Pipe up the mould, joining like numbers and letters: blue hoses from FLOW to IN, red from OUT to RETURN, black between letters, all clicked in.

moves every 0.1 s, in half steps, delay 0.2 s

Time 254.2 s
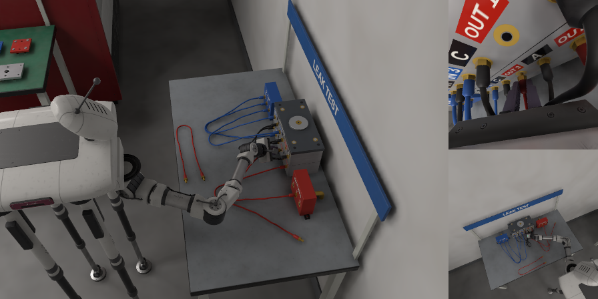C550 R554893582562561549512555417014e481852470

R522506506501506489500
R530508508501510485500
R539508508502508487500
R542508509
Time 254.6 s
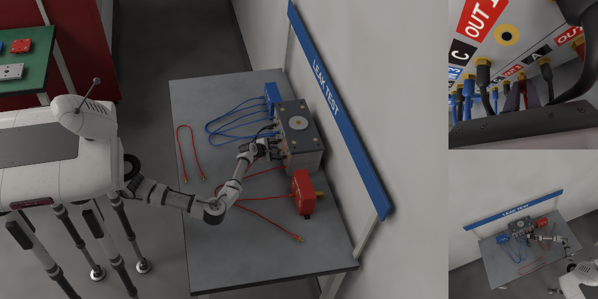C550 R554893582565559548512555417014e481854471

R545508508
R540508508
R528508507
R513508504
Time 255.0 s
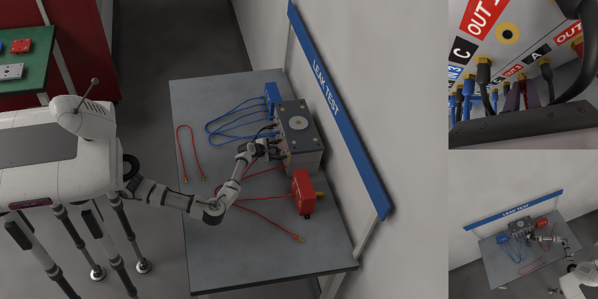C550 R554893582566558547512554417014e481855471

R509508504
R506508505
hold
hold
